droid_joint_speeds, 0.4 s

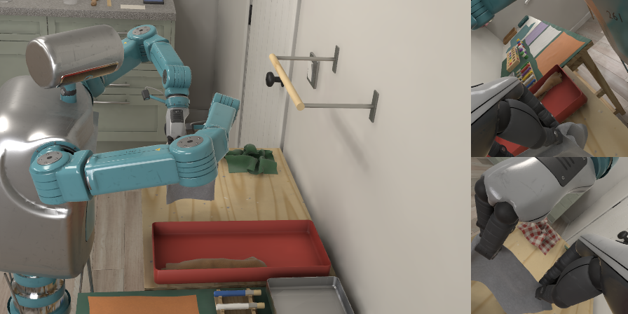R joints 116 15 -94 91 116 -54 -21, 467 73 176, 0 0 -100, -3 100 0, 0, tips 14 37 125, 17 51 126, 4 49 124. L joints 125 48 -99 129 113 -50 -11, 370 72 176, 0 0 -100, -3 100 0, 0, tips 12 -36 126, 17 -50 125, 3 -52 126. Torso joints 218. Base. Camera 241 -1516 1019, 17 87 -46, 99 -15 8

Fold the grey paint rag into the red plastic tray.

[-0.02, 0.00, -0.01, -0.01, 0.00, 0.01, -0.01, 1.00, 0.000, 0.000, 0.000, 0.000, 0.000, 0.000, 0.000, 0.000, 0.000, -0.02, -0.01, -0.01, -0.01, -0.01, 0.01, -0.01, 1.00, 0.000, 0.000, 0.000, 0.000, 0.000, 0.000, 0.000, 0.000, 0.000, 0.005, 0.000, 0.000, 0.000]
